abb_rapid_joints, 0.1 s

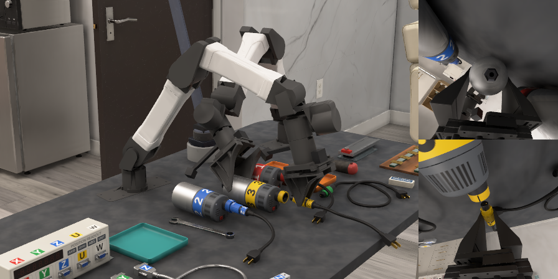R joints 21 34 78 50 93 17, 481 -132 46, 31 6 -95, -7 100 5, 21. L joints 73 34 93 18 135 74, 302 -166 32, 80 -17 -58, -8 92 -38, 65. Camera 1443 -1304 661, -70 65 -30, 68 74 -1
T_ROB_R: MoveAbsJ [21.2,33.6,77.6,50.5,93.0,17.2], vmax, fine, tool0;
T_ROB_R: g_MoveTo 20.6;
T_ROB_L: MoveAbsJ [72.7,34.2,93.0,18.2,135.5,73.7], vmax, fine, tool0;
T_ROB_L: g_MoveTo 65.4;

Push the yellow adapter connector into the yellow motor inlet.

T_ROB_R: MoveAbsJ [21.3,33.6,77.6,50.5,93.5,17.1], vmax, fine, tool0;
T_ROB_R: g_MoveTo 10.6;
T_ROB_L: MoveAbsJ [72.7,34.2,92.8,18.4,135.5,73.7], vmax, fine, tool0;
T_ROB_L: g_MoveTo 55.4;
